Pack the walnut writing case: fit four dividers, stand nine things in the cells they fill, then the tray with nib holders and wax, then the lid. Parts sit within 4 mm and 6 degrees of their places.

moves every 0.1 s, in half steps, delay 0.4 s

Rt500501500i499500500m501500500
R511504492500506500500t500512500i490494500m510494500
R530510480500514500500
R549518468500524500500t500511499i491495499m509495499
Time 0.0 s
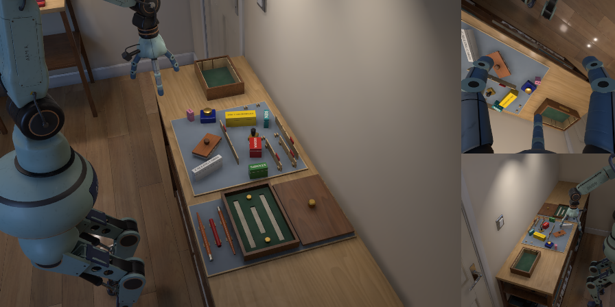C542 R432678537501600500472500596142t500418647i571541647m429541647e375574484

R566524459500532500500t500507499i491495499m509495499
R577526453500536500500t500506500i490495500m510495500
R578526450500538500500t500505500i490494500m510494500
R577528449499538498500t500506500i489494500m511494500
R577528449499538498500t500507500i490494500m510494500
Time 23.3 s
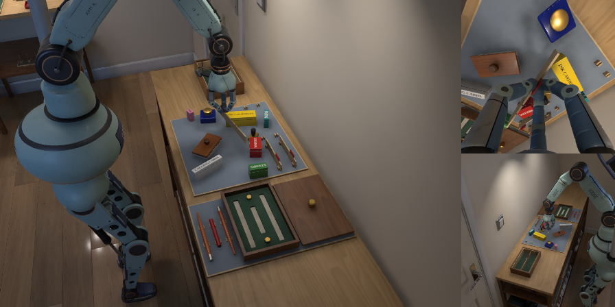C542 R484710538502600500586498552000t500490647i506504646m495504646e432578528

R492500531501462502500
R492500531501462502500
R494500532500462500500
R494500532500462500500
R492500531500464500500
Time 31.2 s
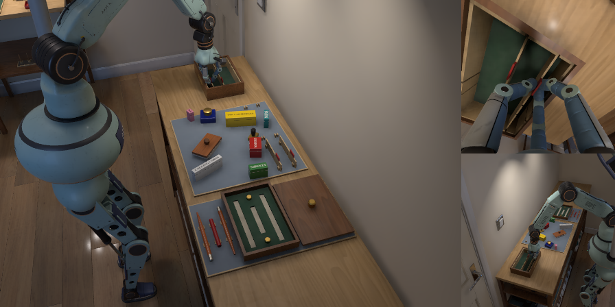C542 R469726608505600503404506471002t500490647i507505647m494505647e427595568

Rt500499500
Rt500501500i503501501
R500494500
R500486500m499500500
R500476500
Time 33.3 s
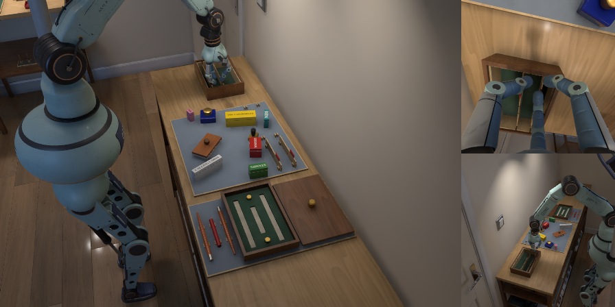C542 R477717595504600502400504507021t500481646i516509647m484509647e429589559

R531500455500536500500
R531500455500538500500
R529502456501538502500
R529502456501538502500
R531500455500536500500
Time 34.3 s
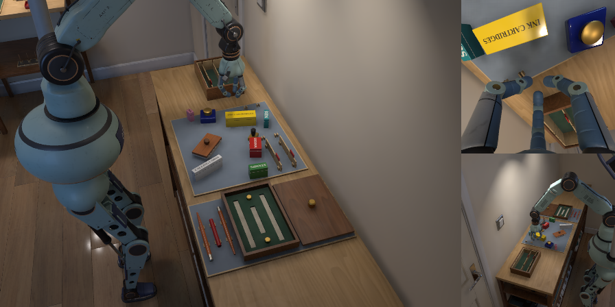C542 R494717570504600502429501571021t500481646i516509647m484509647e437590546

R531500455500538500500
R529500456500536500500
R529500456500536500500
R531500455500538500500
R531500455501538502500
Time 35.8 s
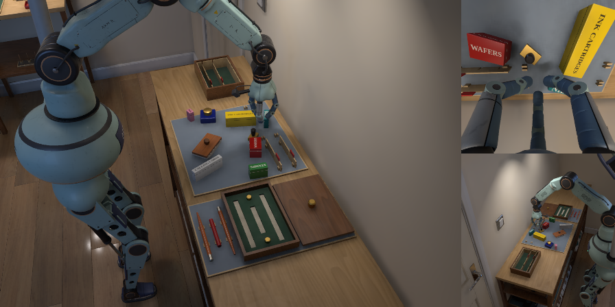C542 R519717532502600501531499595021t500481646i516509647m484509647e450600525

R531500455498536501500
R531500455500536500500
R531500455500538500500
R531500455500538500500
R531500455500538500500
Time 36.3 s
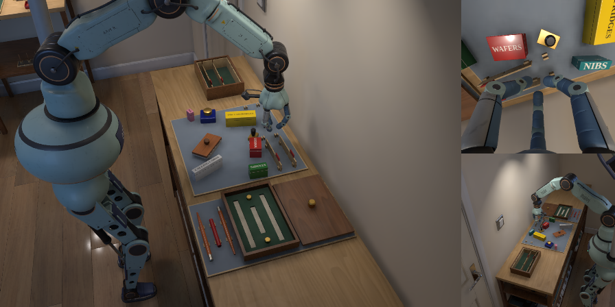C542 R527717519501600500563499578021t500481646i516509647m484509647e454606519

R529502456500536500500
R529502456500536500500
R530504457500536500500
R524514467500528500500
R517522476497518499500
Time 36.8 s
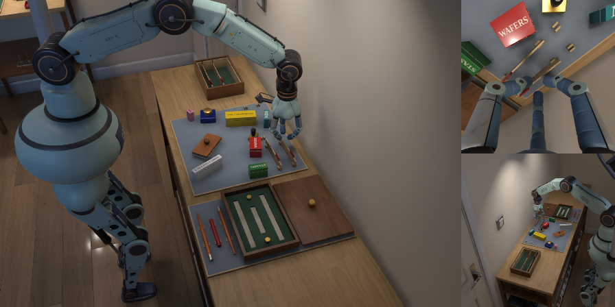C542 R535717507501600500586499551021t500481646i516509647m484509647e458615512

R507516487497510499500
hold
hold
R500512500
R497526499502500499500
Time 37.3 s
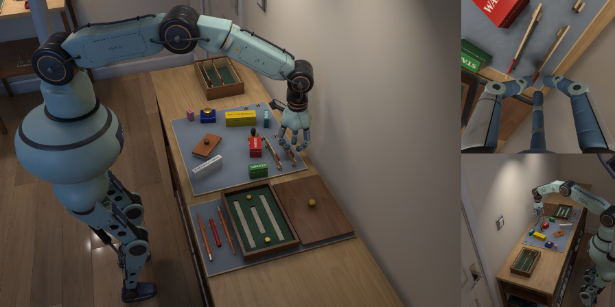C542 R541721499500600499595500531021t500481646i516509647m484509647e460624508

R497532499
R500528500
R500518500
R500506500
hold
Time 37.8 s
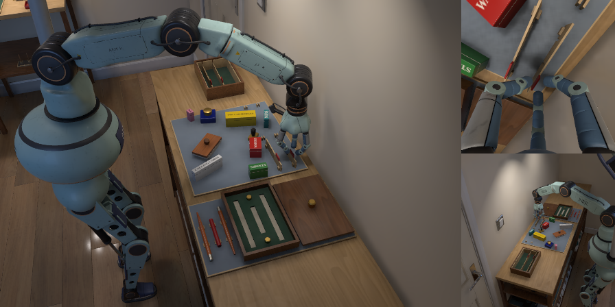C542 R540725498501600500595499530021t500481646i516509647m484509647e461626508

hold
Rt500505500i495497500m505497500
hold
Ri495497500
Rt500505500i495497499m505497499
Ri495497500m505497500
Rt500505500i495497500
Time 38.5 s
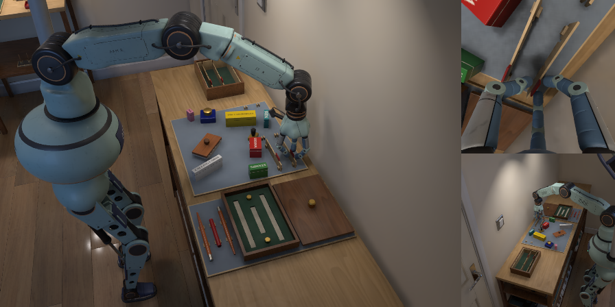C542 R540727498501600500595499530020t500482646i515509647m485509647e461628507

Rt500499500i499500500m504497500
Rt500501499i498499499
Rt500505497i494496496m505496496
Rt500510496i489493494m509494494
Rt500511495i487492492m512493492
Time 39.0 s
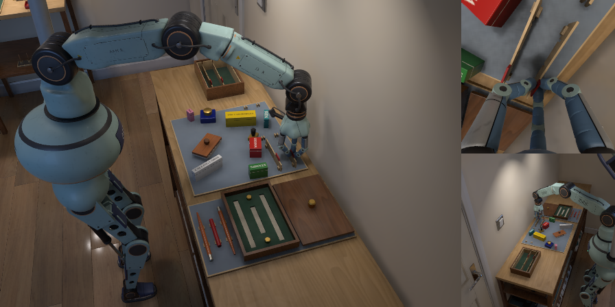C542 R540727498501600500595499530005t500488647i508505647m491505647e461628507

hold
hold
hold
R500480500
R500458500
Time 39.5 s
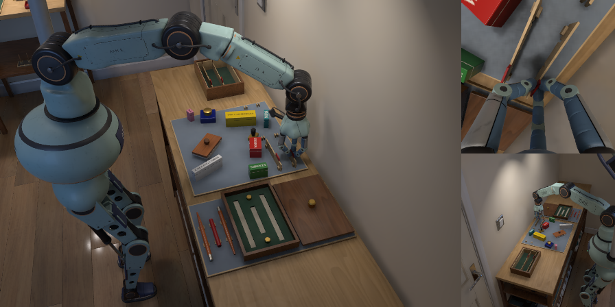C542 R540727498501600500595499530001t500490646i506504646m494504646e461628507

R500446500
R499446503
R494450514500496500500
R486456530500490500500
R476472558500480500500
R464488582501472502500
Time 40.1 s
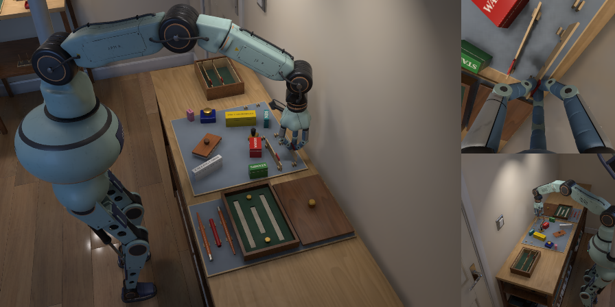C542 R540718499501600500595499530001t500490646i506504646m494504646e460623508

R460496595499470503500
R459498598498470501500
R457500599500468500500
R457500595501468502500
R456500597501468502500
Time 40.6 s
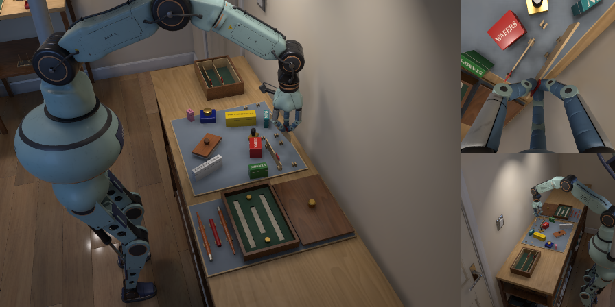C542 R533711516501600500588499548001t500490646i506504646m494504646e455608517

R458500596501468502500
R459500598501468502500
R457500599501468502500
R457500599502468499500
R456500597502468499500
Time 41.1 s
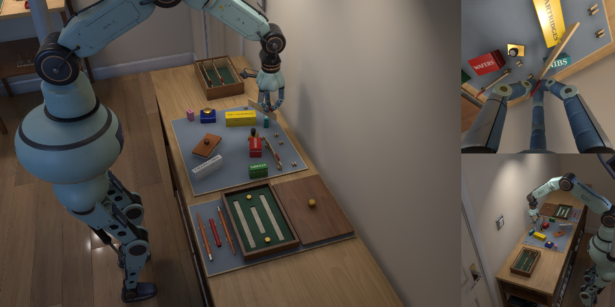C542 R521711543501600500569500572001t500490646i506504646m494504646e449600531

R456500597501468502500
R457500599501468502500
R459500598500468500500
R458500596500468500500
R458500596501468502500
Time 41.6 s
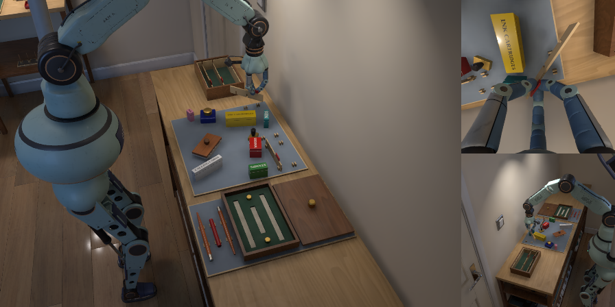C542 R510711567501600500547500588001t500490646i506504646m494504646e444597541

R458500596501468502500
R458500596502468499500
R458500596502468499500
R458500596501468502500
R459500598501468502500
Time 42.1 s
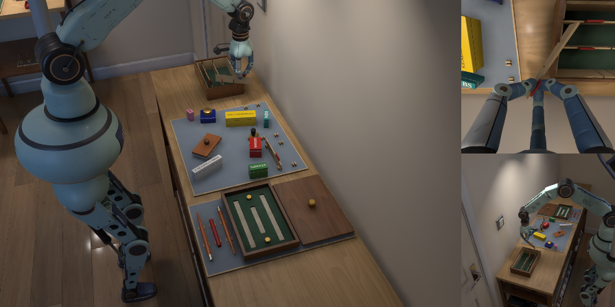C542 R497711597500600500515500599001t500490646i506504646m494504646e437598558

R460502597502470499500
R460504593502470499500
R465510577500474500500
R477518555501482502500
R489514526503492501500
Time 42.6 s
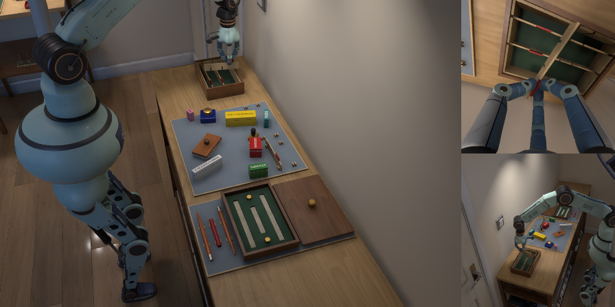C542 R487711621500600500488500599001t500490646i506504646m494504646e433602569

hold
R498498501
R500500500500500500500
hold
hold
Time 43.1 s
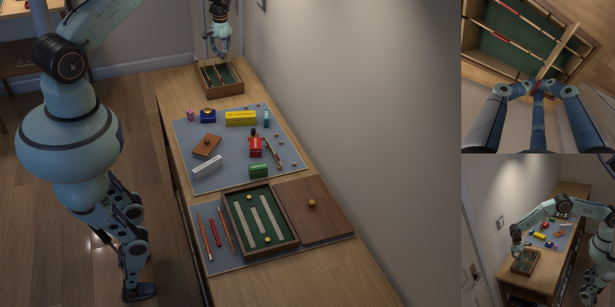C542 R480714636500600501471499596001t500490646i506504646m494504646e429610578

R503504501496498505500
R504508500494498510500
R503512501
R502510499
R499508498
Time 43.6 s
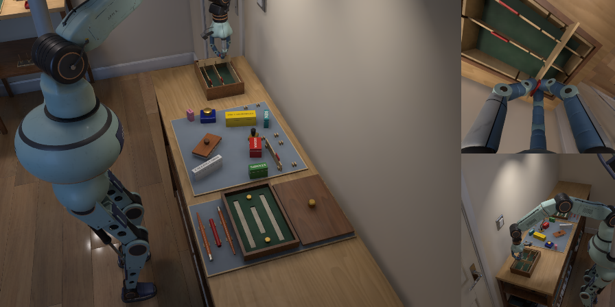C542 R481714636499600499470500595001t500490646i506504646m494504646e429612579

R500506500
hold
R502502499501502497500
R500502500500502496500
R497504499499500494500
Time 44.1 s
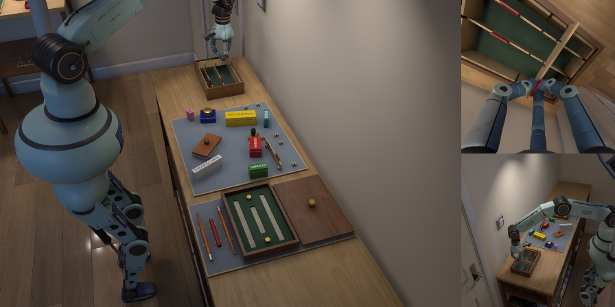C542 R481716636496600498470501595001t500490646i506504646m494504646e431615579

R496504500500500491500
R496500500502500490500
R497500499503500494500
R499504498
R502506499501500502500
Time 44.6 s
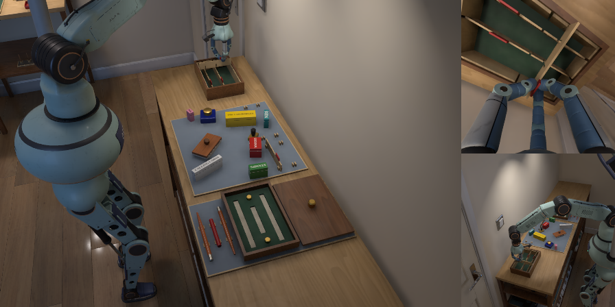C542 R481717636500600498471502596001t500490646i506504646m494504646e430615580

R503506501500500504500
hold
hold
hold
R500506500
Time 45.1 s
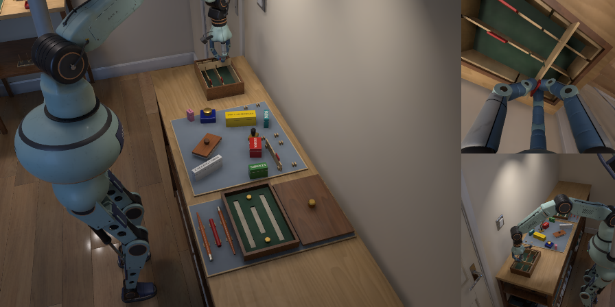C542 R481718636502600499471501596001t500490646i506504646m494504646e429613579

R502514499499498503500
R503520501
R501524502
R500524500
R500522500
R500524500
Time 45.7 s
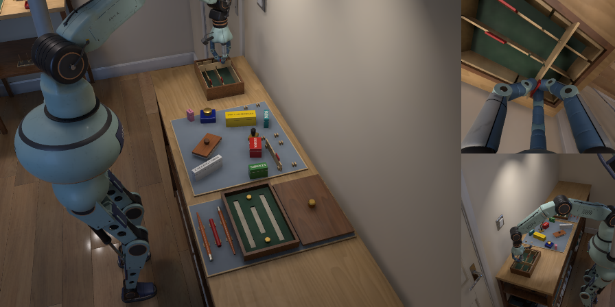C542 R481720636501600499470501595000t500490646i506504646m494504646e430615580

R500522500
R500512500
R500504500
hold
hold
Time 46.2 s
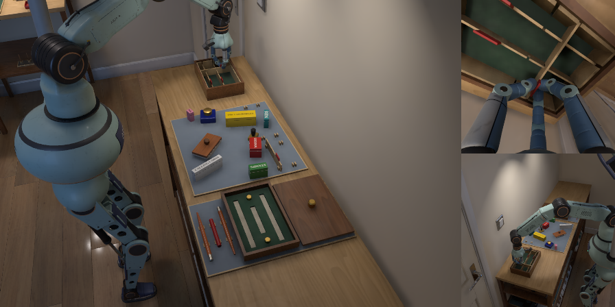C542 R481726636500600499470501595000t500490646i506504646m494504646e431619581

Rt500505498i494496497m506496497
Rt500499500i499500500m501500500
Rt500498500i502501500m498501500
Rt500496500i504502500m496502500
Rt500496499i504502499m496502499
Rt500497500
Rt500499500i504502500m497502500
Rt500501500
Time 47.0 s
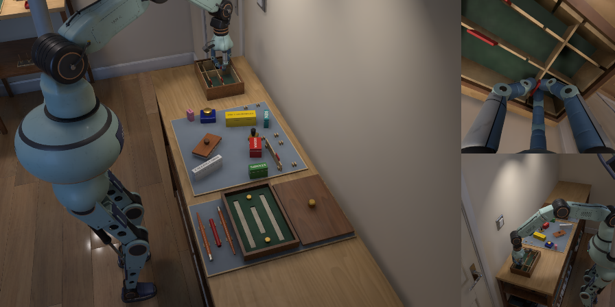C542 R481728636501600499470501595005t500487647i507505647m492505647e431620581

R500496500t500501500m498501501
R500488500
R500476500m498500500
R500464500m499500500
R500468500
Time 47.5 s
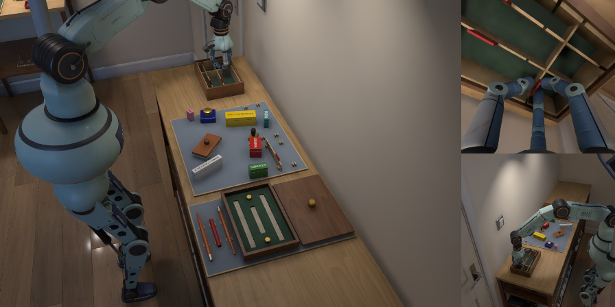C542 R481728636500600499470501595013t500484647i512508646m489507646e431620581

R500484500
R500496500
hold
hold
R506488481500506500500t500496500i504501500m497502500
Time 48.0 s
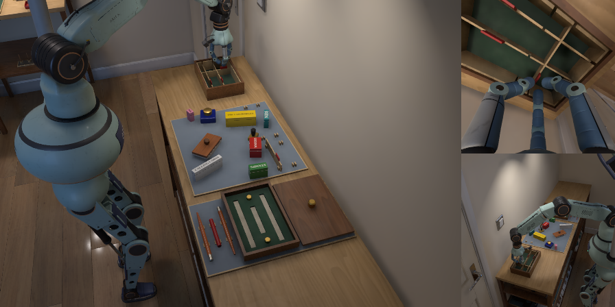C542 R481721636501600499470501595014t500485647i513508646m487508647e430615580

R512480458500512500500
R523482432500520500500
R530492410500528500500
R534498401500532500500
R533500399500532500500
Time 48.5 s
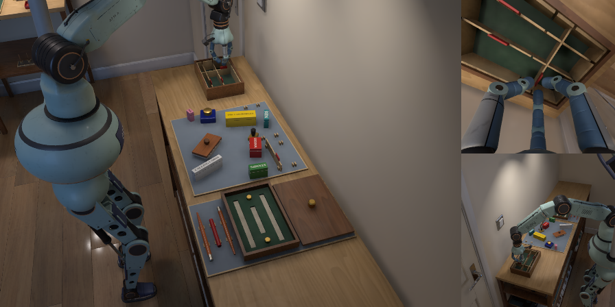C542 R482718632501600499474501597019t500482647i515509646m485509647e430611577

R534500401500532500500
R534498401497532499500
R534500401497532499500
R534500401500532500500
R533500399500532500500
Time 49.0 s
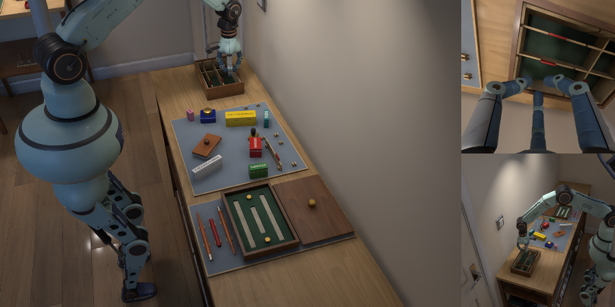C542 R490718608500600500500500600022t500481647i516509646m484509647e435603567

R534500401500532500500
R532500402500532500500
R531500400497532499500
R533500399497532499500
R534500401500532500500
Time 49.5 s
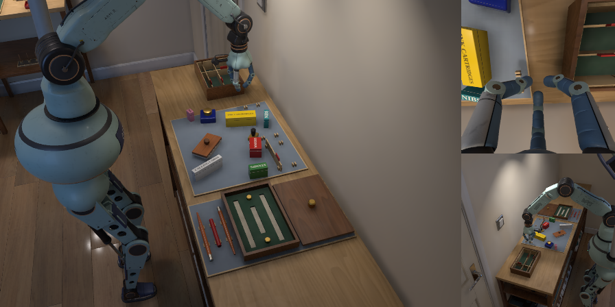C542 R500717578501600500533500594022t500481647i516509646m484509647e441597550

R535500398500532500500
R534500401500532500500
R534500401499532498500
R534500401499532498500
R533500399498532501500
